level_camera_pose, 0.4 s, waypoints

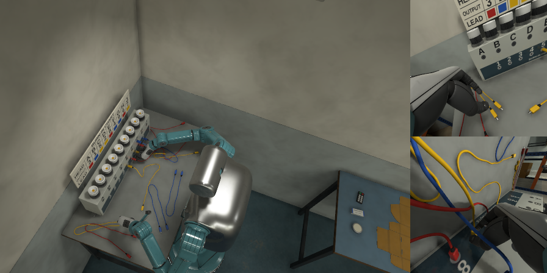R -210 1670 933, -67 60 44, -28 34 -90, 4, tips 16 34 124, 16 61 125, 7 45 63. L -205 1591 463, 1 95 33, 98 5 -17, 12, tips 15 -28 124, 15 -66 125, 6 -44 74. Base. Camera 1726, 11 83 54, 99 -14 0
R447917483433560544472534410004t500500500i500500500m500500500 L449898366501595533598505483012t500500500i500500500m500500500 B500500500

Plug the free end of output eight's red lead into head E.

R452912480433560544471534410013t499494500i499506500m500498509 Li499500500
